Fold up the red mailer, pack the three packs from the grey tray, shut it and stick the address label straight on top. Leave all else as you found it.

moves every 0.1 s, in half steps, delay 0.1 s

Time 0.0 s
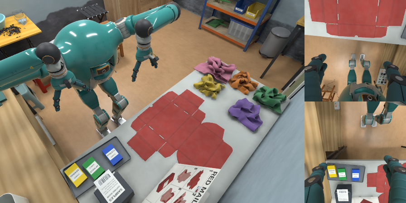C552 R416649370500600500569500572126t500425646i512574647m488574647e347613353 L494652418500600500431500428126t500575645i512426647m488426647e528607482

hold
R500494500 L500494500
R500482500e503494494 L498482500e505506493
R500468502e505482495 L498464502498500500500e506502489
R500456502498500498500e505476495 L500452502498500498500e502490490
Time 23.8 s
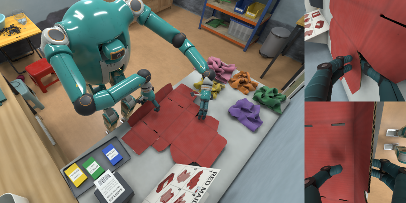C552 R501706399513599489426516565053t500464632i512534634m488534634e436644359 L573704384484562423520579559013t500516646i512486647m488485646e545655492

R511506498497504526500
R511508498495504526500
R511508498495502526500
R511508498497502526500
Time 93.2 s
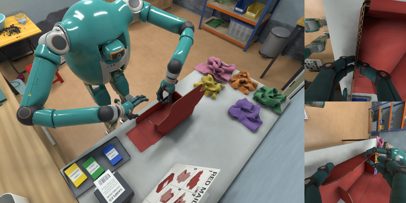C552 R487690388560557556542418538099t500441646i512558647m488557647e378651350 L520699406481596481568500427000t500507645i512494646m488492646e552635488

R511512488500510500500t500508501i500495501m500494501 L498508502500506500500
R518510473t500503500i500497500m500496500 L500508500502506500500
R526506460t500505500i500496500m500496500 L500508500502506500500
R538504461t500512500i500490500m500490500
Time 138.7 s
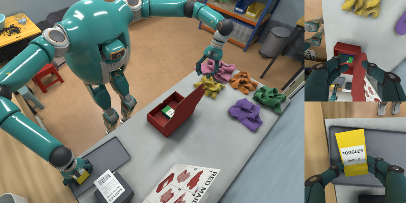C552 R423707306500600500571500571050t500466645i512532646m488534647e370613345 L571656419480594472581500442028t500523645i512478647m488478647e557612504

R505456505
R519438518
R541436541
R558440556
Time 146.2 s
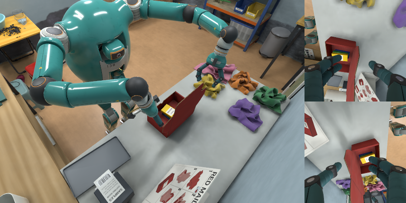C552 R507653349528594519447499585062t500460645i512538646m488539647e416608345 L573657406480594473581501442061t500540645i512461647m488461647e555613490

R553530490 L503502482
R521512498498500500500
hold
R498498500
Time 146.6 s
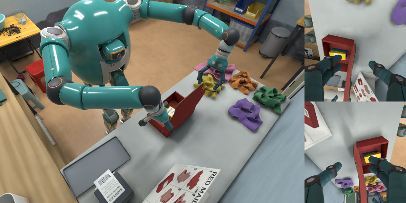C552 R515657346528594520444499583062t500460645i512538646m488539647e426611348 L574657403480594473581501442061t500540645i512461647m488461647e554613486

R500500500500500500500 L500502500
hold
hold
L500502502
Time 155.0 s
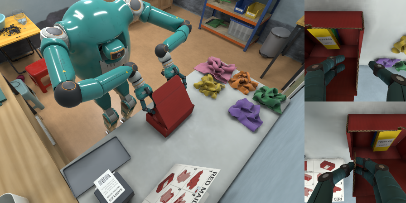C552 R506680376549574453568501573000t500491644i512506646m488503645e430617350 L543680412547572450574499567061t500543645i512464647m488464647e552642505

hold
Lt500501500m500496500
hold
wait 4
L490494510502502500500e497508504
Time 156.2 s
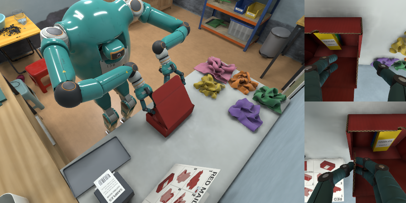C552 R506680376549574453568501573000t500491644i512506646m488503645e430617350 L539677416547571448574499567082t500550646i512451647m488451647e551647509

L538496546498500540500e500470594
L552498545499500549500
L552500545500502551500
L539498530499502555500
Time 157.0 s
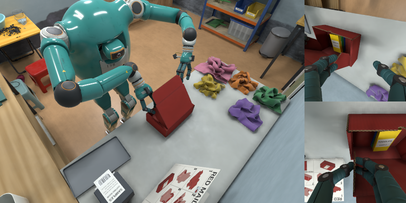C552 R506680376549573453568501573000t500491644i512506646m488504645e430617350 L550675429491584446558549566082t500550646i512451647m488451647e549640533

L507508485500502563500
L509510485500502563500
L509512483500502563500
R498512502500500502500 L511514484500502563500
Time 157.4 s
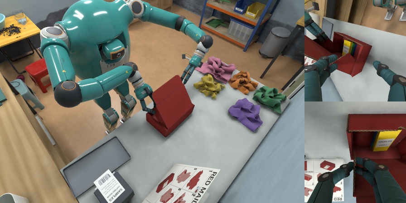C552 R506680376549574453568501573000t500491644i512506646m488504645e430617350 L550677426452570446529570565082t500550646i512451647m488451647e549647525

R493518505 L513518484500502563500
R491518504500498502500 L509520483499502559500
R495512503i500473482m500483492 L504518478500500553500
L488514467501500539500
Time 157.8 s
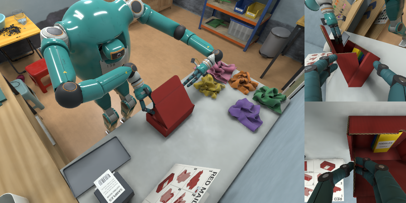C552 R505681377550572453568502574000t500491644i512506646m488504645e430619350 L552679422425540447495577564082t500550646i512451647m488451647e547654510

R498508502 L468508455500500522500
R498510502500502502500 L459504451500500508500
R495516503498502500500 L460502453
R495518503496500497500 L468508465
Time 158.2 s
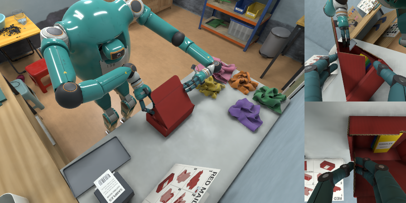C552 R505682377550572452568502574000t500491644i512506646m488504645e430619350 L546681413419524447480574564082t500550646i512451647m488451647e544658500

R495518503494500497500 L480520478
R495516503496500497500 L492518490
L496508497
L500506500
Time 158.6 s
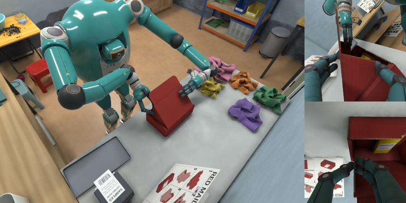C552 R504684377554567449568502574000t500491644i512506646m488504645e430622350 L541683408419524447480574564081t500550646i512451647m488451647e543660497

hold
R500500500500500500500
hold
Lt500502500
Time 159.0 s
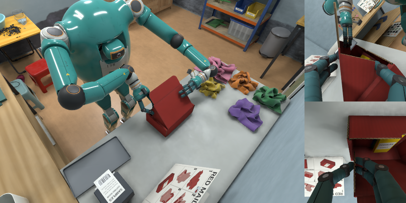C552 R504683377555566448568501574000t500491644i512506646m488504646e430622350 L541683408419525447480574565080t500549646i512451647m488451647e543660497

hold
Lt500503500
Rt500516492i500484491m500490496
Rt500502500i500498500m500499500
Rt500499500i500501500m500501500 Lt500504500
Rt500498500i500503500m500502500
Rt500497499i500504499m500503499
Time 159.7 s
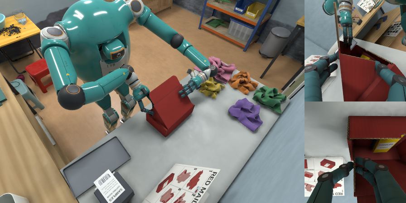C552 R504683378555566449568501574001t500489645i512507647m488505646e430622350 L541683408419525447480574565081t500549646i512451647m488451647e543660497

Rt500493500i500509500m500511500
Rt500483500i500517500m500519500
Rt500474500i500523501m500525501
Rt500483500i500519500 Li500501500
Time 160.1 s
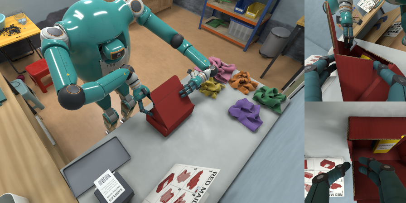C552 R504684378554567449568502574025t500476645i512519646m488519646e430622350 L541683408419524447480574565082t500550646i512450647m488451647e543660497

Rt500493500m500512500 Lt500504499
Rm500505500
Ri500502500 Li500502500
hold
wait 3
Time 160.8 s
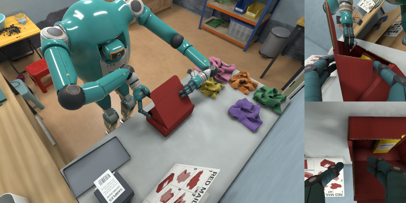C552 R504684378554567449568502574053t500464645i512534646m488534646e430622350 L541683408419524447480574564082t500550645i512451647m488451647e543660497

R493498507
R475494524496500499500
R462488529493500495500
R456488518493502493500 Li500502500
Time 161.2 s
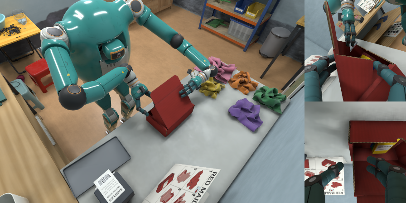C552 R500683381555565448567503574053t500464645i512534646m488534646e431623351 L541683408419524447480574564082t500550645i512451647m488451647e543660497

R451490492495502495500 Lt500504500
R444494465e446482473 L500506502500500500500
R439498445e423474467
R441500439e408474468 Li500503500
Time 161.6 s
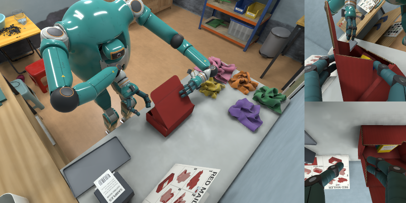C552 R489681377557562445568503573053t500464645i512534646m488534646e425622348 L541683408419524447480574564082t500550645i512451647m488451647e543660497

R452490446500492512500e411452474
R475464460504476533500e427404486
R497444475508464551500e447378500 Lt500503500
R506436481511460557500
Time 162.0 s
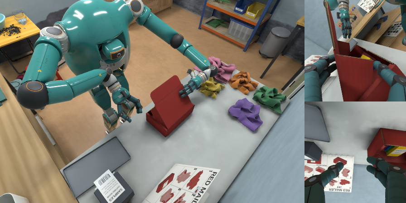C552 R480676367552571453558512581053t500464645i512534646m488534646e406610342 L541683408419524447480574564082t500551645i512451647m488451647e543660497

R509436483511460557500
R511440486511460557500
R514444491509460557500 Lt500502500
R517446495510460555500
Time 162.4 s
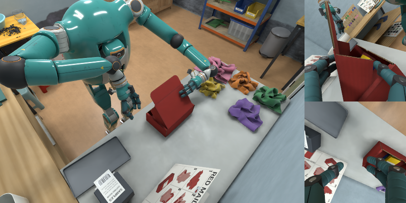C552 R482663364528592472523522595053t500464645i512534646m488534646e402589346 L541683408419524447480574564082t500551646i512451647m488451647e543660497

R527452505509456549500
R549458522507448538500
R570466538503440525500
R589470554502434511500
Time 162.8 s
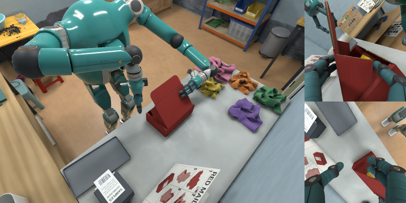C552 R490653367505599484482517597053t500464645i512534646m488534646e416583350 L541683408419524447480574565082t500550646i512451647m488451647e543660497

R601474565501434504500
R603478569502436502500e588504548
R598488572502448500500e585506553
R591502575500470498500e582512559
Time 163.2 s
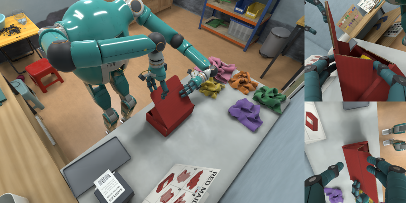C552 R512647381508599489438514577053t500464645i512534646m488534646e435584359 L541683408419524447480574565082t500550646i512451647m488451647e543660497

R585516578500486498500e583518567
R580518579e579520575 Lt500502499
R565518566e563518565
R532512533
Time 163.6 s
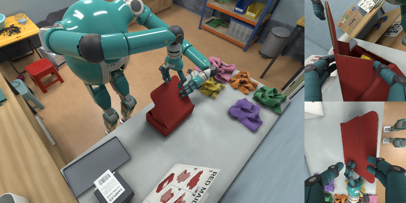C552 R530650398509599490431513571053t500464645i512534646m488534646e454587374 L541683408419524447480574564082t500550645i512451647m488451647e543660497

hold
hold
Lt500503500
Lt500503500
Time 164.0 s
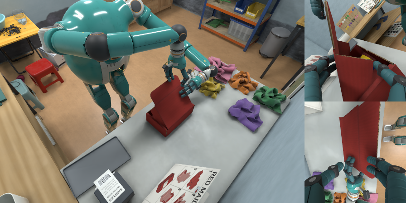C552 R532651400510599490431514571053t500464645i512534646m488534646e458588378 L541683408419524447480574564081t500550645i512451646m488451647e543660497

R500502502 Lt500507500i500499500m500497500
R497514506 Lt500510500i500497500m500495500
R492530511 L502504502500502500500t500510500i500496500
R482540519498500500500 L502502502t500510499i500496500
R477540524496500497500 L502502500
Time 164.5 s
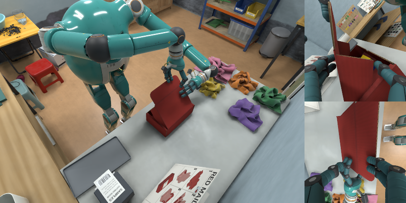C552 R531655402510599490431514571052t500464645i512534646m488534646e458590377 L541683408418524448480574565089t500554646i512448647m488447647e543660497

R477540524497500495500
R484538519495500495500m500501500 Lt500507499
R489538512493500493500
R495540507492500490500i500502501e502502500
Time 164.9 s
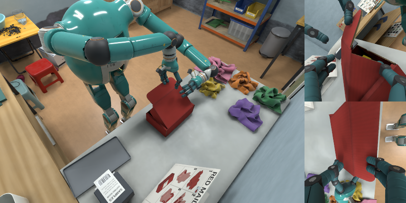C552 R526663406513598486431519570051t500464645i512533646m488533646e457591376 L541682407418524447480574564093t500556646i512446646m488447647e543659496

R500542500490500490500m500503501
R505540497490500490500i500503501 Lt500506498
R510538492490500490500m500503501
R513534488490500490500i500503501
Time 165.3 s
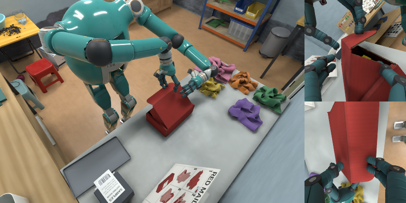C552 R526671406520596480433529569052t500464645i512533646m488534646e457593376 L541682407418524448480574565092t500556645i512446646m488447647e543659496

R518530483488500489500 Lt500506499
R518522483490500490500
R505508493
R490494508498500500500
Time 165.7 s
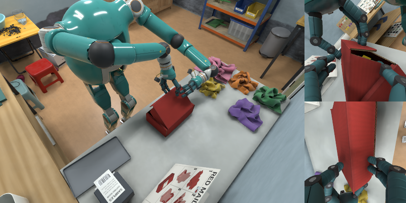C552 R529675403527593473435538566055t500464645i512536647m488536647e459595377 L541682407418524448480574564092t500556645i512446646m488447647e543659496

R485480515503500505500
R485472515507500507500i500499500m500499500 L501506504
R490476510507500507500 L501498504t500505499
R495484507505500505500i500498500 L501490504
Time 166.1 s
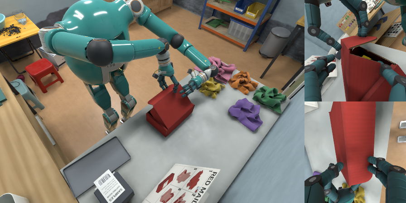C552 R526671407523594476434533568054t500464645i512536647m488536647e458593376 L541682407418524448480574565093t500556645i512446646m488447647e543659496

Rm500499500 L505490505
L509494508t500498501
L524498523t500496501
L543500541t500495501
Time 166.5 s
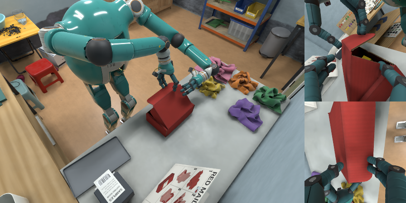C552 R525669407522595478434531568053t500464645i512535647m488535647e457592376 L542680409418524448480574565096t500559645i512446646m488447647e544659497

Ri500499499 L550496548
L548492544498502498500
L555492521489508475500
L560496494479516451500
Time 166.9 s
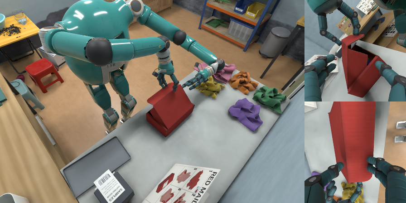C552 R525670407522595478434531568053t500464645i512534646m488535647e457592376 L553679419419526448483575563092t500556645i512446646m488447647e546655500

L563494480476518436500
L562494477475518430500
Rm500499499 L556492472473522428500
L546490464475528428500
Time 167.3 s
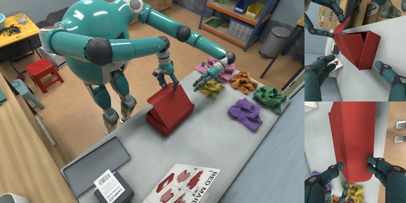C552 R525670407522595478434531568053t500464645i512534646m488535647e457592376 L567678415430553451530583547092t500555645i512446646m488447647e550643491

L530490453477534430500
L517492442477540432500
L508494436478546437500
Ri500501501m500500501 L503492435479548439500
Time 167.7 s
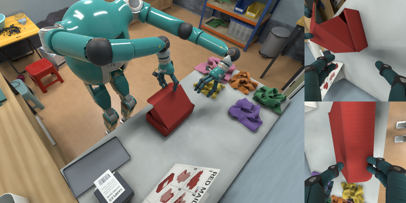C552 R525670407522595478434531568052t500464645i512534646m488534646e457592376 L574677404451575456578561517092t500555645i512446646m488447647e551635484

L498490436481550443500
R500500500 L492490437480550447500
L486494436481550451500
L480500435482550456500
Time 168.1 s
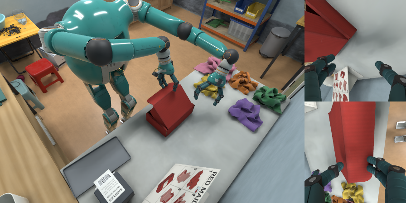C552 R525670407522595478434531568053t500464645i512535647m488534647e457592376 L573675390468585459594523476092t500555645i512446646m488447647e549630475

L470516433485546462500
Rm500501500 L458536433486540467500
L450550433486534469500
L449554437485530471500
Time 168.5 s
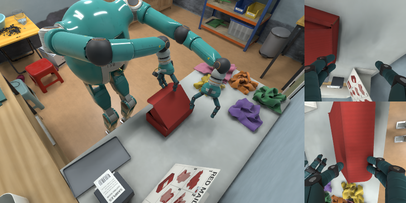C552 R525669407522595478434531568053t500464645i512535647m488534647e457592376 L566680375479588458583494445092t500555645i512446646m488447647e544630466

L465534459489518482500
L489512486
L500502500
L500502502500500500500
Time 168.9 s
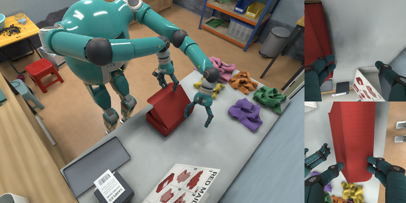C552 R525669407522595478434531568053t500464645i512535647m488535647e457592376 L560686368484588455575481436092t500555645i512446646m488447647e541634463

hold
hold
R495500493i500499500 L497510506
R489498486 L492522509
R485498481e486488487 L492522511
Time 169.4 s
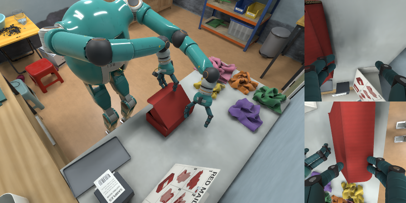C552 R525669407522595478434531568053t500464645i512535647m488535647e457592375 L560687368484588455575481436092t500555645i512446646m488447647e541635464

R487498481i500500499 L492516509
R494516487498500500500
R502538492496500497500 Li500499500
R510540490497500495500
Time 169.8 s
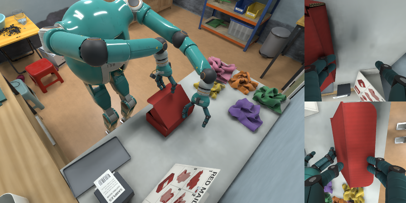C552 R523670403522595477434532568053t500464645i512534646m488535647e454591373 L558690370484588455575481436091t500555645i512448647m488447647e542637466

R518526483495500495500 Li500497500
R521520478493500495500i500500501m500499500
R521518478m500498500 Li500496500
R520514480m500497500 Li500495500
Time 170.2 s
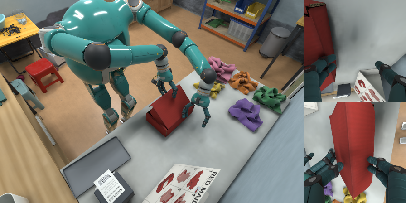C552 R525677400525593474435536567055t500464645i512536646m488537647e456595373 L558690370484588455575481436091t500555645i512448647m488447647e542637466

R518512481500500500500i500498500
R510518490504500503500i500497500m500496499 Li500494499
R500524498505500505500
R495524503i500497500m500496500 Li500494499
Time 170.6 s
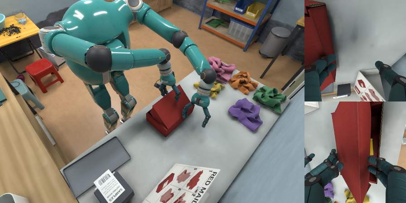C552 R528680397524594475434535567054t500464645i512536647m488536647e457598373 L558690370484588455575481436091t500555645i512448647m488447647e542637466

R490522508 Li500493499
R487524514
R485524515i500497500 Li500493499
R490520510510500510500t500504500
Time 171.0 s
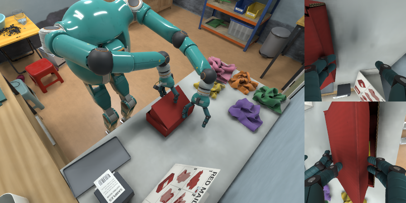C552 R527684399523594476434533567056t500462645i512535647m488535647e457600373 L558690370484588455575481436091t500555645i512448647m488447647e542637466

R495512505522500523500t500508499i500496499m500495499 Li500492499
R498510502527502528500t500509499m500496499
R498512502529502528500e507530505 L500500500
R498514502527500528500i500496499m500495499 L509478504505500493500e500490498
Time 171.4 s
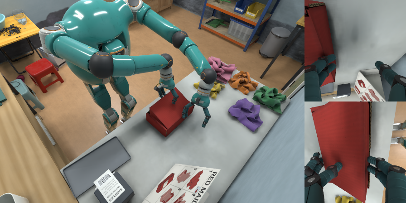C552 R525687401512599488432517571056t500462645i512535647m488535647e458605373 L558690370484588455575481436091t500555645i512447647m488447647e542637466

R498512502524498525500t500507499i500495499m500494499 L520452510512500482500i500493499
R496516501519500518500t500508499i500494499 L526440525516498471500i500499500
R498516502t500508499i500494499m500494499 L523444541522498461500i500504500
R497512504505500505500t500498501i500503501m500504501 L519450551526498460500i500505501
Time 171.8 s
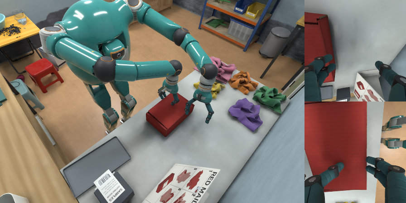C552 R525689401496600504431494572047t500467644i512531646m488531646e460611374 L562682373496592462572477435095t500555645i512440646m488447647e544632467

Rt500495502i500505501 L517452550526498462500
Rt500494502 L512468533517498475500i500502500
Rt500494501 L506490511
Rt500494501 L502500500502500498500i500501500
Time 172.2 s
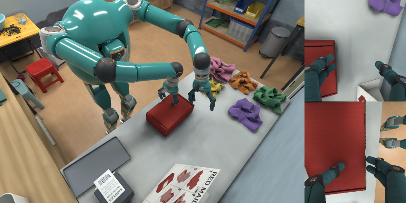C552 R524690401494600506431492572049t500467645i512534646m488534647e460612375 L566672383521595477566469432092t500555645i512445647m488447647e547623470

Rt500494501
hold
R500498500t500501501i500497500m500496500
R492478498498500498500t500504500i500495500m500495500
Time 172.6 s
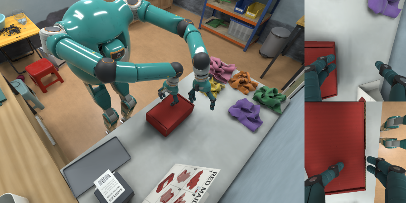C552 R524690401494600506431491572053t500465646i512534646m488534647e460612375 L566672383522595478566469432092t500555645i512446647m488447647e547623470

R481454492495500495500t500505500m500495500
R459450472487500485500t500502499i500499500m500499500e454440452 L500500500
R434464450478500477500t500507498i500495499m500495499e429432435
R415474432471500472500t500502500i500499500m500498500e412434430
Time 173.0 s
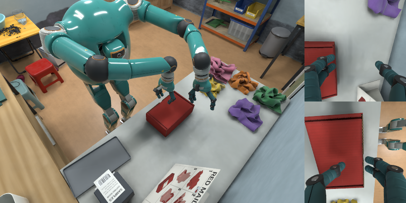C552 R518682397502600498431503572044t500469645i512530646m488530647e454605369 L567672383522595478566469432092t500555645i512446647m488447647e547623470

R407478425467500469500t500508499i500495499m500494499e401442434
R404482420468498467500t500499500i500500501m500500501e395454441
R404484418467498469500t500499500m500501500
R409496415471500472500t500497501
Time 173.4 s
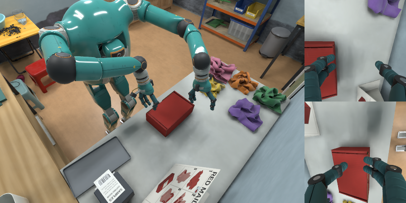C552 R498677379526593474435537567037t500473645i512527646m488526647e433592354 L567672383522595478566469432092t500555645i512446647m488447647e547623470

R414506410472500474500
R417516406476500477500
R419516403476500477500
R417516402476500477500
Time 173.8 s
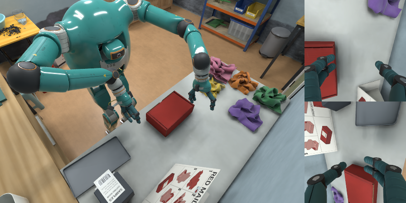C552 R480678359543579457445561557040t500471646i512528647m488528646e408593345 L567672383522595478566469432092t500555645i512446647m488447647e547623470

R419518405476500477500
R419518403474500477500e376524506
R420518401474500477500
R422518401476500477500
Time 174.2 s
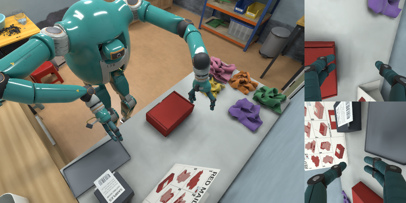C552 R462681337555562443457579545040t500471646i512528647m488528646e380600344 L567672383522595478566469432092t500555645i512446647m488447647e547623470

R423518403476500477500
R436522412478498477500
R454526422480498480500
R475532432483498484500
